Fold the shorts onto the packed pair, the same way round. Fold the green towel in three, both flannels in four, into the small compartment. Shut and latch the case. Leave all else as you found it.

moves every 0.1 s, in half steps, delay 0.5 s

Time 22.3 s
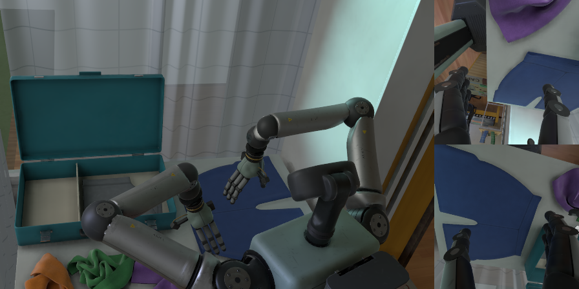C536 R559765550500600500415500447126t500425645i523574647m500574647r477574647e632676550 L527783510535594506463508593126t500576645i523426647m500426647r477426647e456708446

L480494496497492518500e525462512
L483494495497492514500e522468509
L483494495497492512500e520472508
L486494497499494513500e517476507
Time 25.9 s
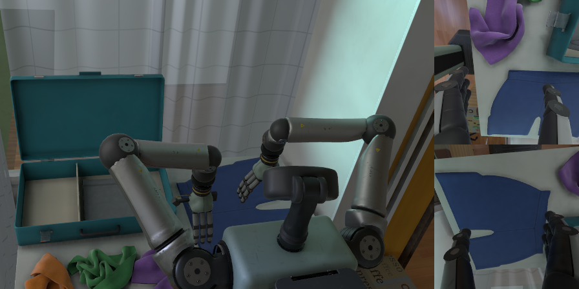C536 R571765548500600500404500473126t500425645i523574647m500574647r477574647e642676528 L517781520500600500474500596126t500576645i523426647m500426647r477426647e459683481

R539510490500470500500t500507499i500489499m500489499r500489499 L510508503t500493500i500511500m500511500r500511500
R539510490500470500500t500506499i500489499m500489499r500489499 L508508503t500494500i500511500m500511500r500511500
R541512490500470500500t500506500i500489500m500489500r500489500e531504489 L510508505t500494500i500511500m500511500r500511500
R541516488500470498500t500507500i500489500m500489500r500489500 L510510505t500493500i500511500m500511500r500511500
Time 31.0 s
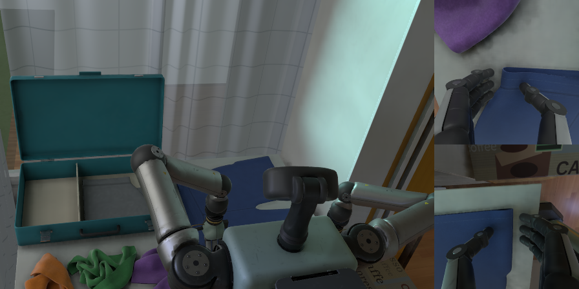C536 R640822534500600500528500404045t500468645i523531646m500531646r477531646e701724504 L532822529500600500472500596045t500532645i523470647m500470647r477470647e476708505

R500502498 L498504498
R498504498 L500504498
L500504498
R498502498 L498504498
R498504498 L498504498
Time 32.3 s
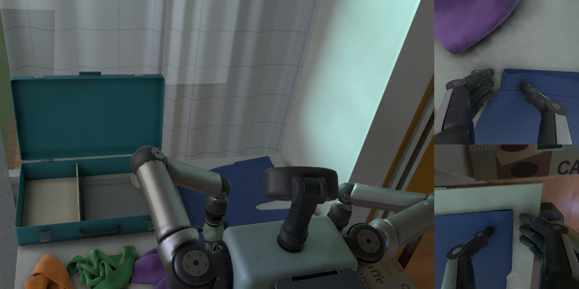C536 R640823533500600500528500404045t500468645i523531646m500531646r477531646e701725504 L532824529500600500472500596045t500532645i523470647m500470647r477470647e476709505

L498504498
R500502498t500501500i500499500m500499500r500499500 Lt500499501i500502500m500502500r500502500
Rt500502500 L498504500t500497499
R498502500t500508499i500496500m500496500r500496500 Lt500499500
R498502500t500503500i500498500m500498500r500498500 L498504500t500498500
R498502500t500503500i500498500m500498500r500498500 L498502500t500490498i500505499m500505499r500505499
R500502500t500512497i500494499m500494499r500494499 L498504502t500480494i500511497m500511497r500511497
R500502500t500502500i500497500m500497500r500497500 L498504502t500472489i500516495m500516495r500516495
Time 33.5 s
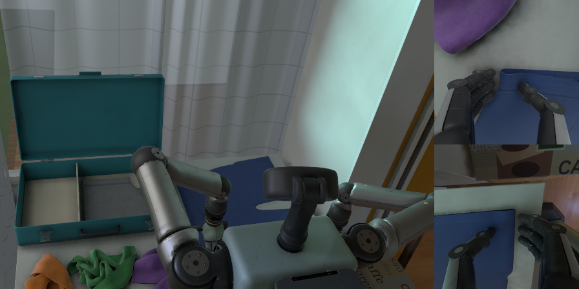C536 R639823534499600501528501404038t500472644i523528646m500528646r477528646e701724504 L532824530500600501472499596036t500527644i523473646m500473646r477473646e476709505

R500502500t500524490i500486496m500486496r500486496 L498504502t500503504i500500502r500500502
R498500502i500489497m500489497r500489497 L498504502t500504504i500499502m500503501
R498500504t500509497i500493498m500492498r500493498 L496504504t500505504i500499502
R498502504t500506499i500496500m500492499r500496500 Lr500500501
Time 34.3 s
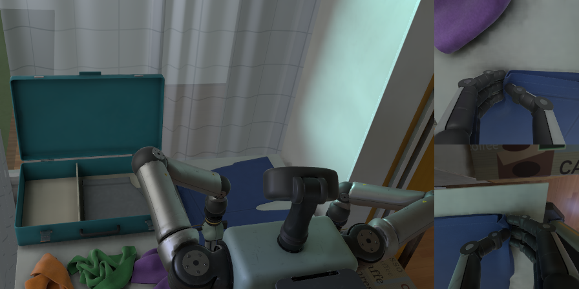C536 R639824535500600500528500404000t500498637i523509642m500513644r477509642e700724506 L532825531500600500473500596001t500506640i523489644m500487645r477489644e476710506

R497502506t500512494m500485495r500493498 L498504504t500484491i500511496m500514495r500511496
Ri500495499 L498504504t500484491i500508497m500515495r500510496
R500504502t500512494m500484495 Lt500484491i500505498
Rt500512493i500496499r500495498 Lm500516495
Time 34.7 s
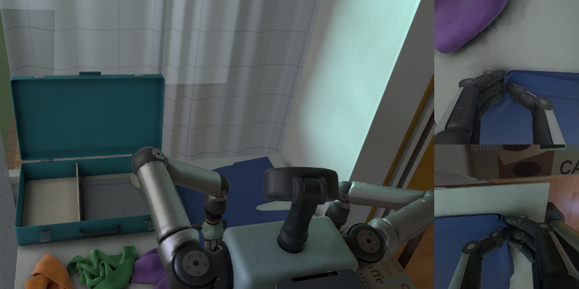C536 R639824536500600500528500404000t500498638i523507643m500514645r477507643e699724507 L532825532500600500472500596001t500506641i523489645m500488645r477489645e477710506

Rt500513493r500494498 Lm500517494
R500504500m500483495 Lt500484490r500507497
Ri500497499m500482494
R500504500i500497499r500494498
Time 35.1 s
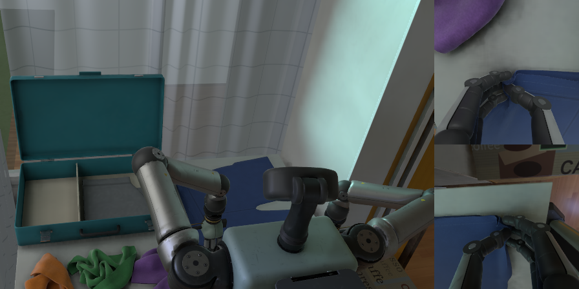C536 R638824537500600500528500404000t500499639i523502642m500514646r477504643e699723507 L532825533500600500473500596000t500504640i523500642m500487646r477496643e477710506

Rt500513492i500497499
R500502500t500514492m500481494
R500492500i500497499r500494497 L496500500
R500478500 L496494500
R498460502t500514491i500497499m500480492r500494497 L496484500i500502500
R496446504t500515491m500480492 L498476500
R495442506 L496472502
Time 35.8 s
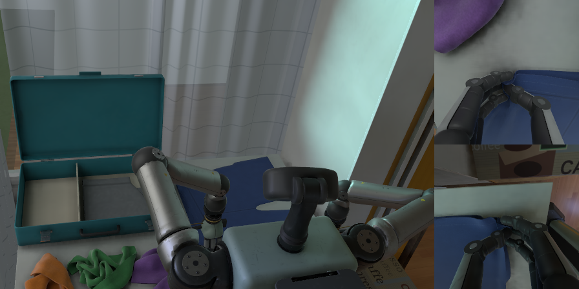C536 R638823537500600500528500404000t500500639i523499642m500515646r477502643e699723507 L532825533500600500473500596000t500504640i523502641m500487646r477497643e477710506

R495444508 L496472502t500484490m500518493
R495446512m500479492 L498472502
R495448514i500499500r500495498e493476507 L498474504
R494446516e493468507 L495474506
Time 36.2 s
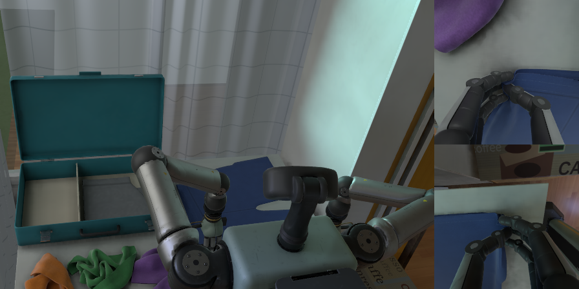C536 R638818538500600500528500404000t500500640i523496641m500514647r477500642e700723506 L531823534500600500472500596000t500503640i523502641m500486646r477498643e476709505

R494448516t500514491m500479491r500495498e487460509 L495474506
R492450519i500499500m500478491e485458511 L495472508
R491448525i500499500e483458512 L495468508
R489448527r500494497e478456514 L495470508
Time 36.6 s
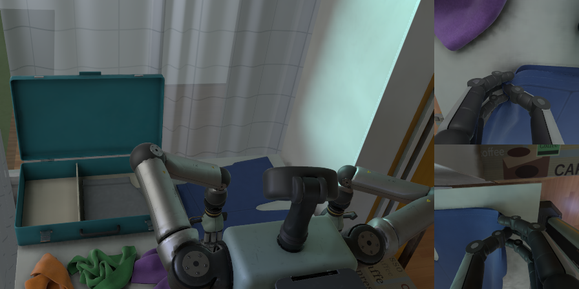C536 R638806540500600500528500404000t500502640i523496640m500514648r477499642e700720505 L531817534500600500472500596000t500503640i523503641m500486646r477498643e475706504

R489450529i500499500m500477490r500495498e476454514 L495472512
R489452531t500511493 L493472511
R489456533i500499500m500476490 L493472511m500519493
R486458535 L493474513
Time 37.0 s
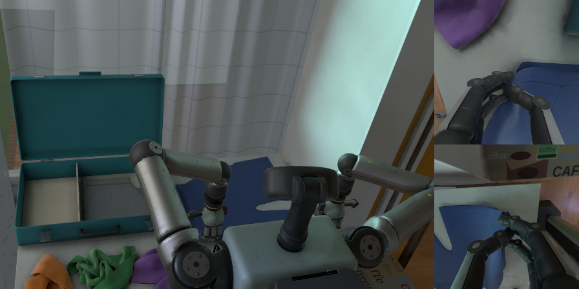C536 R636795544500600500528500404000t500505638i523495640m500515649r477499642e698712507 L530811536500600500472500596000t500503640i523503641m500486646r477498643e475702503

R486460535t500512493e470462517 L495476514
R486464535i500499500r500497499e466456515 L495476514
R486466537t500512492m500475489e464456514 L492476515r500506498
R488468539t500512492i500498500r500497499e462462516 L492478515
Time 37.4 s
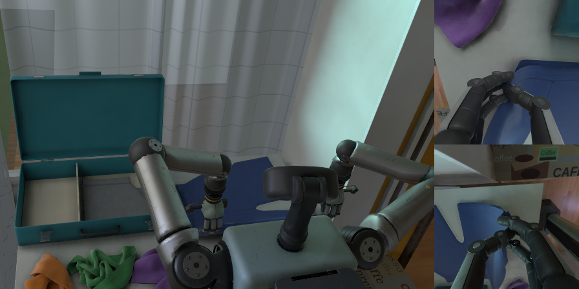C536 R634784551500600500528500404000t500506638i523494641m500515649r477495641e694704509 L529805539500600500472500596000t500503640i523503641m500486646r477498643e475698501

R486470541m500474489 L492480517t500484491
R486470543 L492480519
R484474543t500511493 L492480519i500501499r500506497
R483474547r500498499 L492482519t500484490m500520492
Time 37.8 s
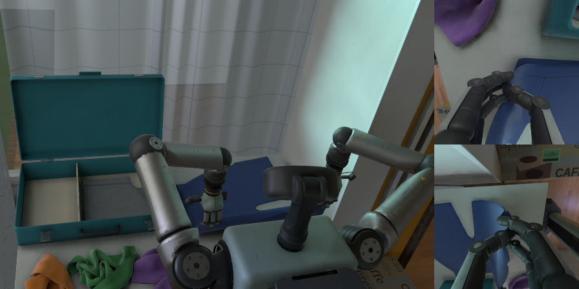C536 R632777559500600500528500404000t500506638i523493641m500515649r477495641e688696512 L529801542500600500472500596000t500502640i523503641m500486647r477498643e475696500

R483476547t500511493i500498499m500472488r500498499 L490482521i500502500
R486484535t500512493i500497499m500470487r500497499 L492486517t500484490i500501500m500521492
R494492517t500487507i500513506m500488496r500513506
Rt500486507 Lt500484490i500501500
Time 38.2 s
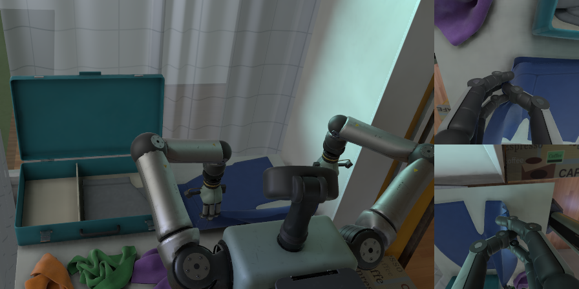C536 R629770569500600500528500404000t500509637i523491641m500515650r477492641e680689516 L527796547500600500472500596000t500502640i523503641m500486647r477501643e476694500

Rr500512506 Lm500522492r500502499
hold
R496498496m500493497
L498498498m500523491r500501500
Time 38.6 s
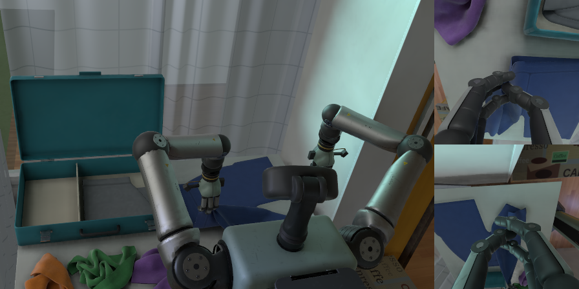C536 R626766579500600500528500404000t500508638i523490640m500517651r477490640e672686521 L525793552500600500472500596000t500501640i523505641m500485647r477503641e478692500

Lt500485491i500501500
Rt500501499m500495498
Rt500502499i500499500m500495498 Lr500501500
Rt500503499r500499500 Lt500485490i500501499m500524491
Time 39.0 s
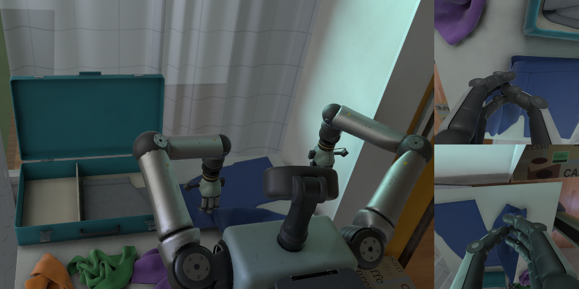C536 R626766579500600500528500404000t500495645i523503646m500510649r477503646e672686521 L526793551500600500472500596000t500499640i523505641m500485648r477505640e478692500

Lr500501500
Rt500502499 Lt500484490r500501500
Li500501500m500525490
hold
Lr500501500
Li500501500
Lt500484489m500526490
hold
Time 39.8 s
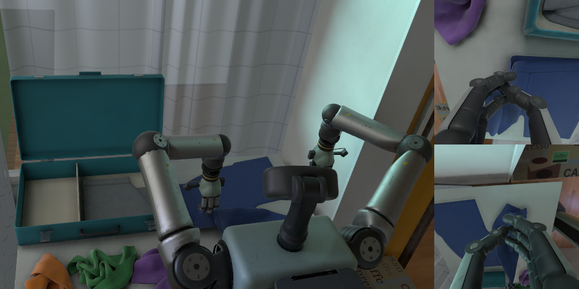C536 R626766579500600500528500404000t500495645i523503646m500508648r477503647e672686521 L526793551500600500472500596000t500499640i523507640m500484649r477507641e478692500

Rt500501499
Lr500501500
hold
Rt500502499
Li500501500
hold
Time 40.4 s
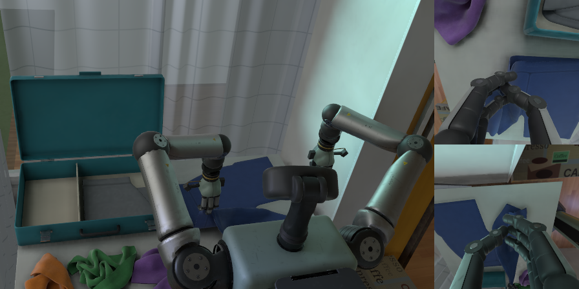C536 R626766579500600500528500404000t500494644i523503646m500508648r477503646e672686521 L526793551500600500472500596000t500498640i523508640m500484649r477508641e478692500

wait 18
Rm500496498
hold
hold
hold
hold
hold
hold
hold
hold
hold
hold
hold
Rt500501499
hold
hold
Rt500502499r500500499
R497506494t500497501i500504501m500501500r500505501
R493514489t500480502i500519502m500518501r500519502
R490524483t500465502i500533502m500531501r500531502
R488532481t500463500i500537500m500535499r500534500
R486534478t500471499
R486534478i500516498r500518498
R486536478t500492499
R488536479
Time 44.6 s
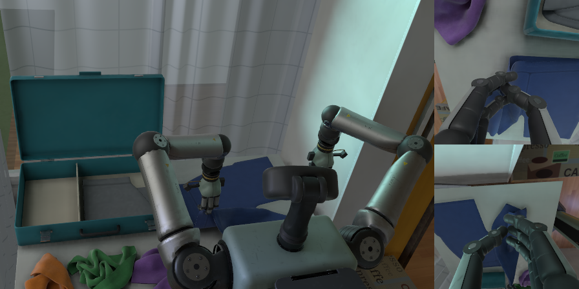C536 R625768578500600500528500404003t500490645i523507647m500511648r477507647e672687521 L526793551500600500472500596000t500498640i523508640m500484649r477508641e478692500

R488534479t500499500r500502500
R486534478
R486536478
R486534478
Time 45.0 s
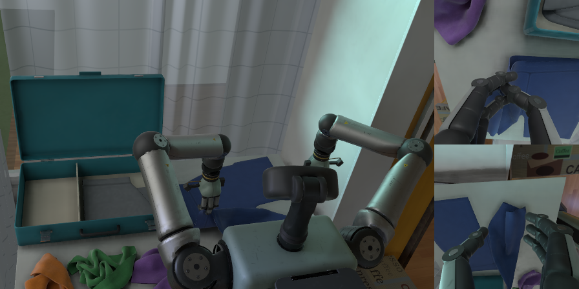C536 R623776574500600500528500404071t500456645i523542647m500544647r477540647e674690522 L526793551500600500472500596000t500498640i523508640m500484649r477508641e478692500

R486534478e493508509
R486536478
R486536478
R488534479
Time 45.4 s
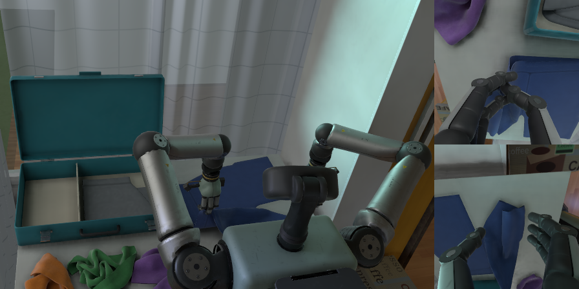C536 R620784570500600500528500404076t500453645i523545647m500546647r477546647e675694523 L526793551500600500472500596000t500498640i523508640m500484649r477508641e478692500

R488534479
R488536479
R486536478
R486534478e494532516
